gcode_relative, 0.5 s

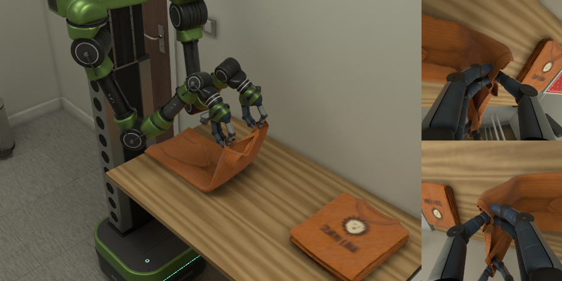R 494 32 1042, 29 2 -96, -96 -5 -29, 0, tips 0 -8 146, 12 5 147, -12 5 146. L 493 196 1042, 28 7 -96, 93 25 28, 0, tips 0 9 146, 12 -7 146, -12 -5 147. Base. Camera 1552 -1032 2109, -60 56 -58, 68 73 0

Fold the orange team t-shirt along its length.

T1 G91 G1 X-7.0 Y-0.6 Z7.0 A-0.3 B-0.8 C0.0 S0.0
T2 G91 G1 X-7.5 Y-0.3 Z6.3 A0.2 B-0.8 C0.0 S0.0
